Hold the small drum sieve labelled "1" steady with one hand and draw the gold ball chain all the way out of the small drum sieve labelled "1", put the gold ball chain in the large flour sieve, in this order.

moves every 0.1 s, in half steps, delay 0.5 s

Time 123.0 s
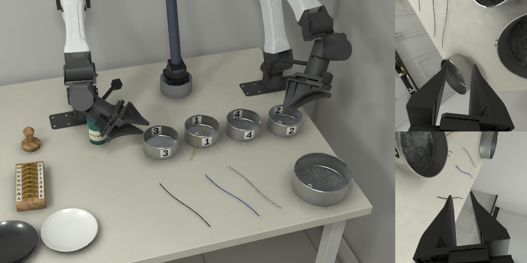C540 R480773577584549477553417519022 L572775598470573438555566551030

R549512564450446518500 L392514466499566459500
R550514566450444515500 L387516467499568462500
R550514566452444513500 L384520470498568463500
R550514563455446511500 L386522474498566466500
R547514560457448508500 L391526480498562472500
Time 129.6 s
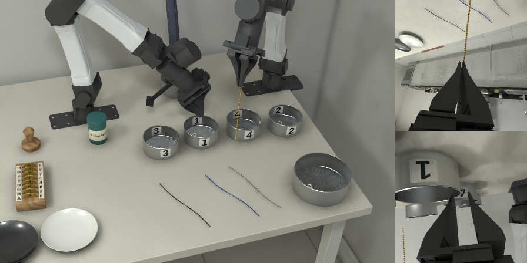C540 R519783616574567501496502600023 L542736571481584449593499462002

R480490500 L611500465494478503500
L595512466494482503500
L582526470494484503500
L563546475496488501500
L548564478499492501500
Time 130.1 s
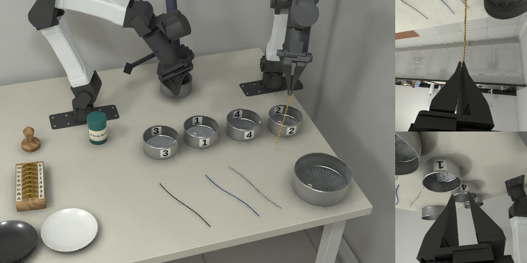C540 R500768617559581497504500600023 L570736563492582443599498484002

L527584482500496500500
L512596486501500499500
L504604490503500500500
L502608490503500500500
L502606490503500500500
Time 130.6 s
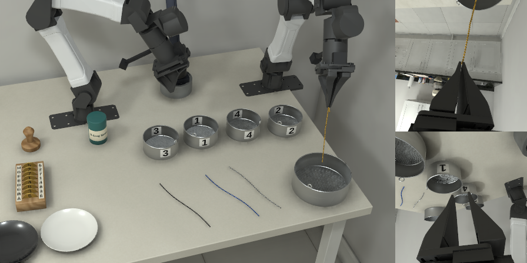C540 R498767617558582497505500600023 L592740556500580440600500500002

L502604490503500500500
L503608489504500499500
L502608490506500500500
L503600492
L502584493503500500500
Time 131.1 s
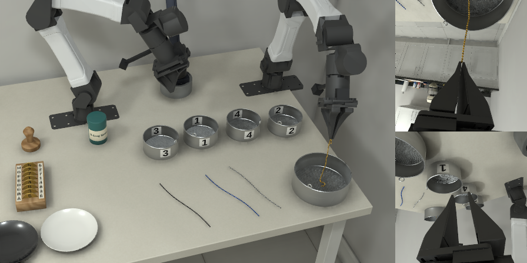C540 R498767617558582497505500600023 L595763553501581441600501502002

L502566493
L501550496
L503530497501500499500
L501514499
hold
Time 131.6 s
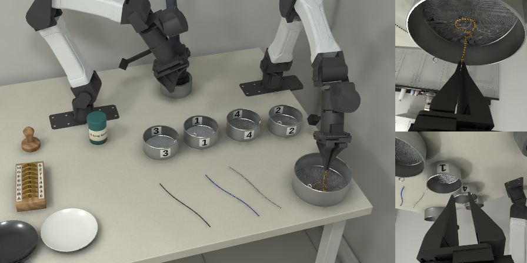C540 R498767617558582497505500600023 L596787551501583444600501502002

hold
L500502497500500500521
hold
hold
L501500499
